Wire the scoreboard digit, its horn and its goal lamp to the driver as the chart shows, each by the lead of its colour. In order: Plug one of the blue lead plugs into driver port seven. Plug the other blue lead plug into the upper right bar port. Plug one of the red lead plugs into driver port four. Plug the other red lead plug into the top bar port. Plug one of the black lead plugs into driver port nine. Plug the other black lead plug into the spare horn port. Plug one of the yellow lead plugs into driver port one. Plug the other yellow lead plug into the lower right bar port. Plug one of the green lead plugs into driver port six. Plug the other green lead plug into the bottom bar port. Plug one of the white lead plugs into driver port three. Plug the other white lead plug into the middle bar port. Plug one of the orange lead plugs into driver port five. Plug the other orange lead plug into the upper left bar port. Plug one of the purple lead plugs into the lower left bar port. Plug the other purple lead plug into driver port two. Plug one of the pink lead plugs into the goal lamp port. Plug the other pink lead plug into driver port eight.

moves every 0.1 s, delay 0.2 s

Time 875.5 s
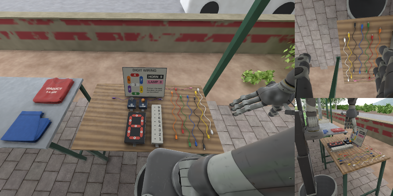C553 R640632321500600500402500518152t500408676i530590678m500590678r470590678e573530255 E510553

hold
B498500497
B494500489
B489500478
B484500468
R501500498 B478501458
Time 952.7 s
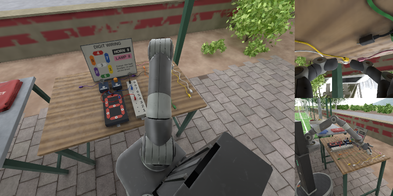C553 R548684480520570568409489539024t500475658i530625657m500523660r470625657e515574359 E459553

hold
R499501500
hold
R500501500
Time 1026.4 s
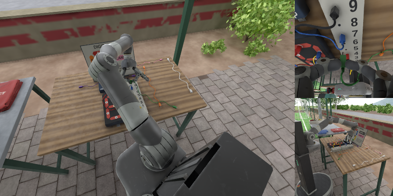C553 R473664401511581443599496514007t500482657i530627655m500513659r470626656e458584346 E459553

R502515492493494499500
R501510496496497499500
hold
hold
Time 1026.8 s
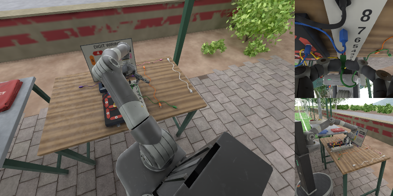C553 R474670396521572434596497528007t500482657i530627655m500513659r470626656e459589348 E459553

R501504499
R501510500
R500512500
R500511500
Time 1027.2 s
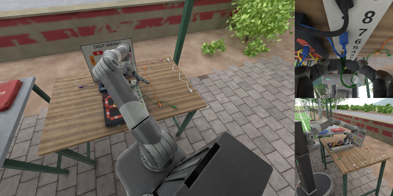C553 R474671396522571433596496528007t500482657i530627655m500513659r470626656e458590349 E459553

R500509500501499501500
R500508500
R500507500
R500507500
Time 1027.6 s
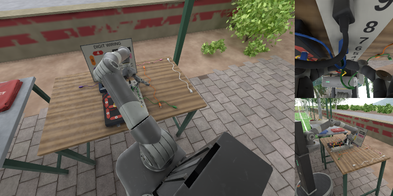C553 R474676396522572434596497529007t500482657i530627655m500513659r470626656e457592349 E459553

R500507500
R500507499
R500508499
R500509499
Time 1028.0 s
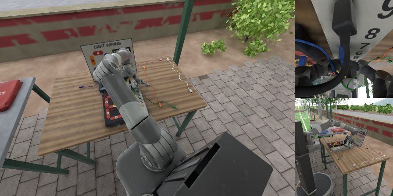C553 R474679396522572434596497528007t500482657i530627655m500513659r470626656e457594350 E459553

R500508499
hold
hold
R500503499t500512493m500480488
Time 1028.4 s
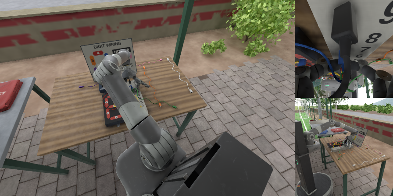C553 R474680396522572434596497528007t500482656i530627655m500513659r470626656e457594350 E459553

R500501500t500500499m500499500
R500500500t500498500m500501500
R500498500t500497500m500502500
R499488504t500497500m500503500
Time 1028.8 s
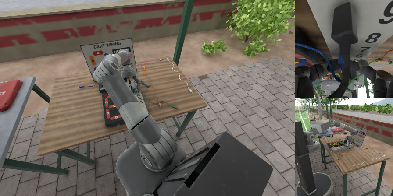C553 R474680396522572434596497529010t500481657i530627655m500514660r470626656e457594350 E459553

R500475510501502500500t500493501m500508500
R508463511506508501500t500495501i500499501m500508500r500499501e508479497
R518458507511514502500t500497501m500506500
R528463498515519501500i500498501m500502500
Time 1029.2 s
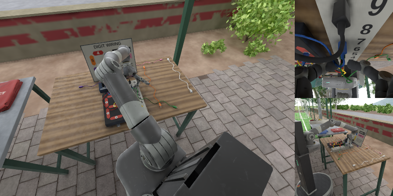C553 R476670399518575436597496523021t500476657i530626655m500521660r470626656e460589349 E459553

R537472491517522500500i500499501
R539481486518523499500
R539487483519524497500e484479468
R537492481518524494500e478490469
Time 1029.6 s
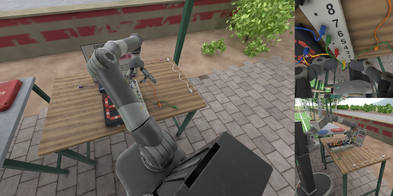C553 R490657397499589455599496489024t500475657i530626656m500523660r470625657e458572338 E459553

R535496480518523493500e475498471
R533499481517523491500
R532500481516523489500
R532502481514523487500
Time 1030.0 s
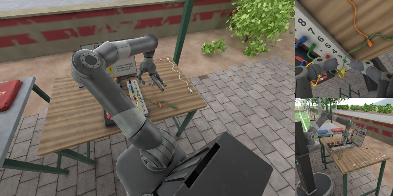C553 R506655389496598483588495452024t500475658i530625657m500523660r470625657e447570325 E459553

R531504481513524485500
R531506482512524484500
R531509483511523483500
R530512484509523482500
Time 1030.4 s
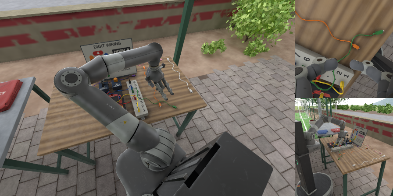C553 R521657381514599502562493422024t500475658i530625657m500523660r470625657e433586318 E459553

R529514485507523482500e481558494
R530518485506523481500e488543492
R531523485504523481500e492540495
R529527487502522481500e497552502
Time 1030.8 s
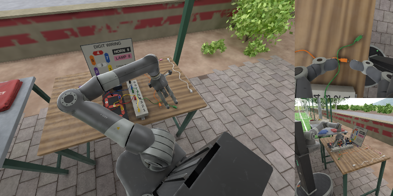C553 R535663374542591504528491404024t500475658i530625657m500523660r470625657e425609315 E460553

R527530490500520482500
R524531492499517485500
R520531494499515487500
R515528495499510491500
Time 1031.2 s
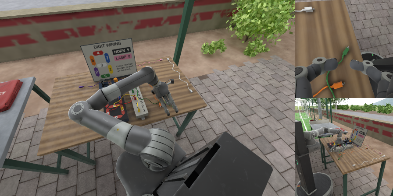C553 R547675368563576488494490401024t500475658i530625657m500523660r470625657e426635317 E460553

R511522496499505496500
R506513498
hold
hold
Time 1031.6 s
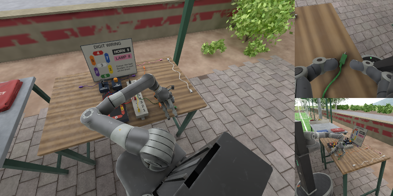C553 R553685367568570480483489402024t500475658i530625657m500523660r470625657e429648318 E459553

R500499500500500500500
R500500500
R502504499500502500500
R504508498500505500500
R506510499500506500500
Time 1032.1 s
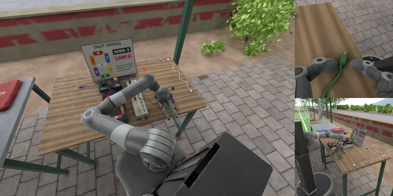C553 R553685367568570480483489402024t500475658i530625657m500523660r470625657e429648319 E459553

R506512499500506500500
R504512498
R502509499500501500500
R501505500
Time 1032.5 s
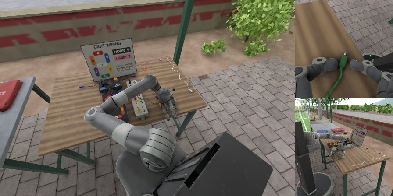C553 R555690366566570474474489404024t500475658i530625657m500523660r470625657e432651322 E459553

hold
hold
Rt500502501m500498500
Rt500504501m500495500
hold
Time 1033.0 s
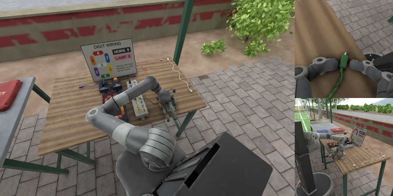C553 R555692366566570474474490404023t500476657i530625657m500522660r470625657e432652322 E459553

Rt500504500m500495500
Rt500503500m500495500
Rt500503500m500495500
Rt500503500m500495500
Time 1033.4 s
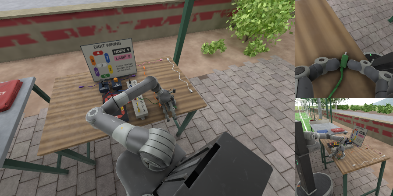C553 R555692366566570474474490404014t500480657i530625657m500517660r470625657e432652322 E459553

Rt500505497i500498501m500490494r500498501
Rt500514491i500495504m500477484r500495504
Rt500521486i500493506m500467473r500492506
Rt500519488i500492506m500469477r500492506
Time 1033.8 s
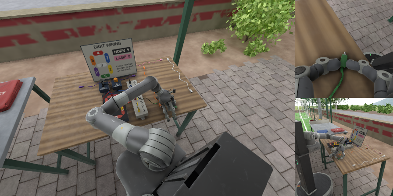C553 R555692366566570474474490404009t500482656i530622659m500514659r470622659e432652322 E459553

Rt500517491i500492506m500472482r500492506
Rt500514494i500492506m500477486r500492505
Rt500510495i500492505m500481489r500492505
Rt500509496i500492505m500483490r500492505
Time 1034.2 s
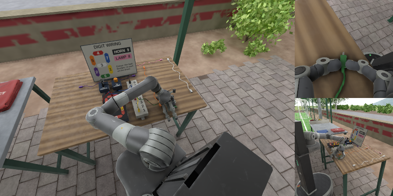C553 R555692366566570474474489404007t500483656i530613666m500513659r470613666e432652322 E459553

Ri500492505r500492505
Ri500507495r500507496
Ri500519486r500518487
Rr500521484
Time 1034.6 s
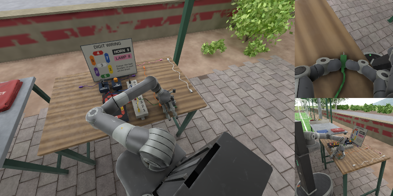C553 R555692366566570474474489404007t500482656i530606670m500513659r470607670e432652322 E459553

Ri500513490r500516486
Rr500507494
Rr500501499
hold
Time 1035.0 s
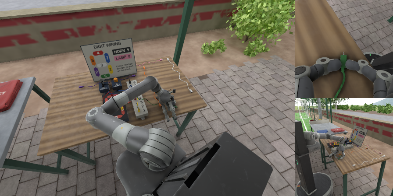C553 R555692366566570474474489404007t500482656i530626656m500513659r470628654e432652322 E459553

hold
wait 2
R493488503
R486475506500498502500
R478463508501492506500
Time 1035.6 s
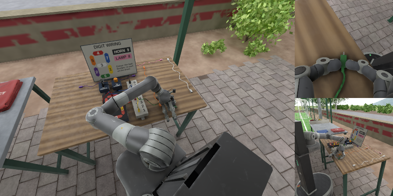C553 R554690366566570474474489404008t500482657i530626655m500513659r470626655e432650322 E459553

R472455508502487511500e483451488
R468453506502483514500e485444485
R467455505501481515500
R467458502500480515500
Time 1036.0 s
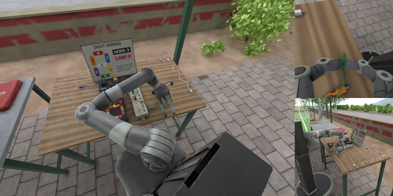C553 R542671370558580488494490401007t500482657i530626655m500513659r470626655e425629317 E459553

R466462500499480516500
R464466498497480517500
R462469496495478517500
R460472494493477517500
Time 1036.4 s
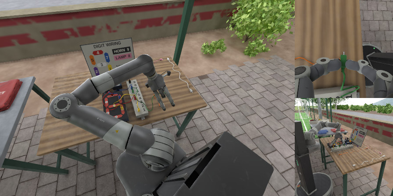C553 R526653370538592503528491405007t500482657i530626655m500513659r470626655e424595305 E459553

R457477490491477517500
R455482488489476517500
R453487485487475516500
R453492482486475515500
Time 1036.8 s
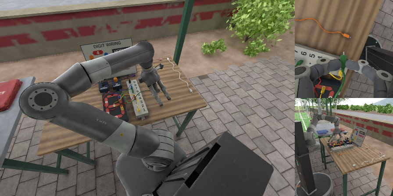C553 R506643366512599500563492423007t500482657i530626655m500513659r470626655e434567291 E459553

R452497480484475513500
R451500479483475512500
R450504479482475510500
R448508478481474508500
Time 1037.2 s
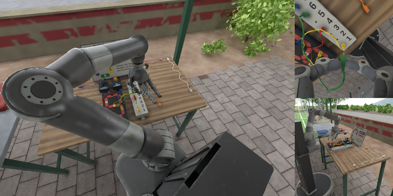C553 R485641357496598478589494455007t500482657i530626655m500513659r470626655e448551284 E459553

R447514477480475506500
R448521477480476504500
R452530479482477502500e481518524
R461538483484480501500e473527523
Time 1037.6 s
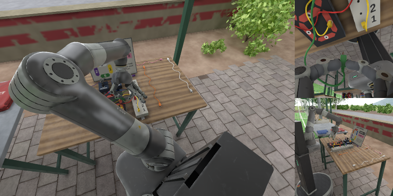C553 R462646346502587450600495495007t500482657i530626655m500513659r470626655e452548290 E459553

R473541488487485500500
R485539493490489499500
R493532497494493500500
R497525499497496500500
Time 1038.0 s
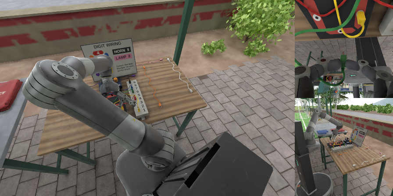C553 R450663341518575436597496522007t500482657i530626655m500513659r470626655e441562300 E460553

R500513500
R500504499
hold
R500500500
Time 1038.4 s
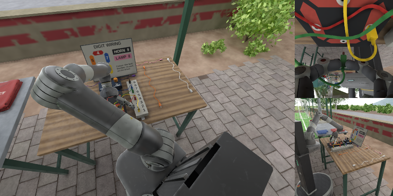C553 R449670340520573434597497526007t500482657i530626655m500513659r470626655e438566302 E460553

R500501501
R500505501
R500509500
R500511500
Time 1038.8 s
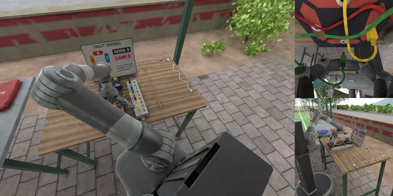C553 R449671340520573434597497526007t500482657i530626655m500513659r470626655e438567303 E459553

R500511500
R500510500
R500508500
R500507500
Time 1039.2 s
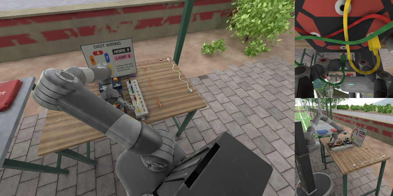C553 R449676340520573434597497526007t500482657i530626655m500513659r470626655e436570304 E459553

R500506500
R500507500
R501508500
R501509499
